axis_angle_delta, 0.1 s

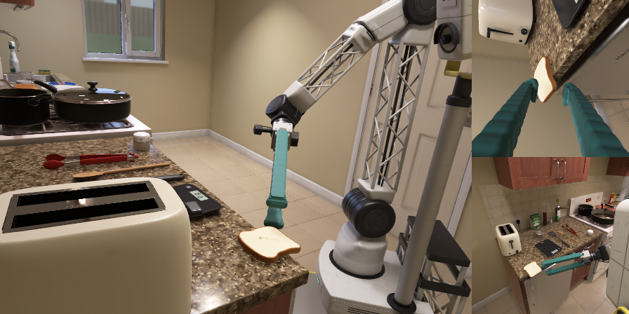R 375 462 31, -8 91 -41, 3 -41 -91, 56. Camera 339 1217 408, 18 -93 -32, -97 -21 8

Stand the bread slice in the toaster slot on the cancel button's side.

position: 0.0 0.0 -0.1; rotation: -0.99 0.00 0.16 0.7
